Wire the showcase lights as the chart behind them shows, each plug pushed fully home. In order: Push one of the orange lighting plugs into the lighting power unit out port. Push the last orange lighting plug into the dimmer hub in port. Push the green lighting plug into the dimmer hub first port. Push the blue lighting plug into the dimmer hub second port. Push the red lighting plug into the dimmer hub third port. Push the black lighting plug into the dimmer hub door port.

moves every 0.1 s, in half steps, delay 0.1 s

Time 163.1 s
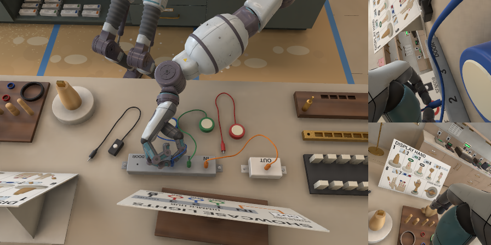C561 R384626404500600500458500409119t521486652i530630654m506630655e290587474 L491691319550531419584507554000t524458634i527430636m509446593e572639444

L500504500t501495497i501505497m500500499
L498508499t501490495i502510495m500500496
L497512501t502486493i503515492
L497514501t503485492i503516491m500500496
L500518500t503484492m500500496
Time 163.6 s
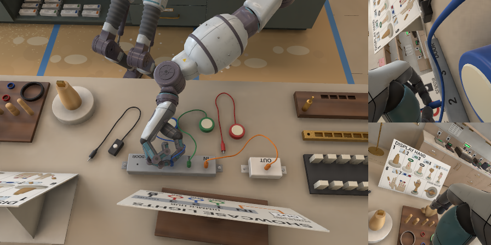C561 R384626404500600500458500409119t521486652i530630654m506630655e290587474 L491692319550531419584507554000t523455633i528432635m509446589e572639444

L503522499m500500496
L503524499m500500496
L505524499m500500496
hold
L504518500i503516491m500500496
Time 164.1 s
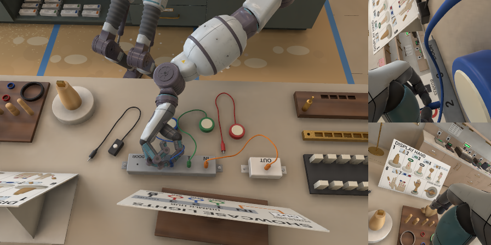C561 R384626404500600500458500409119t521486652i530630654m506630655e290587474 L490693319550531419584507554000t521455633i528432635m509446582e572638442

hold
hold
L503512499t505486493i502513492m500499500
L502506501t504495497i500503497m500500505
L500504500t503506500i498491500m500499509
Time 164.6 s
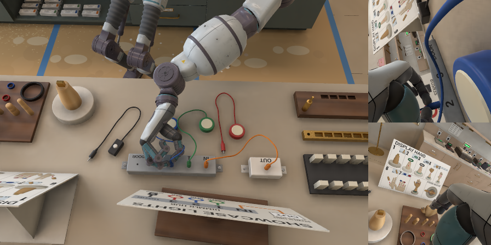C561 R384626404500600500458500409119t521486652i530630654m506630655e290587474 L490693319550532419584507554000t521455633i528432635m509445580e572638442

L500502500t503510501i498487501m500499509
Lt503510501i498487501m500500508
L500498500t502508501i499493500m500501505
Li500499500
hold
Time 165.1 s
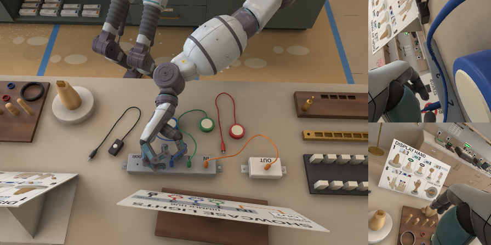C561 R384626404500600500458500409119t521486652i530630654m506630655e290587474 L490693319550532419584507554014t525466633i526418635m509446592e572639443

L500498500
hold
Lt499500500
Lt499499500
hold
Lt499499500
L498500503t500501500i500497500
L488496521t499504500i499495500
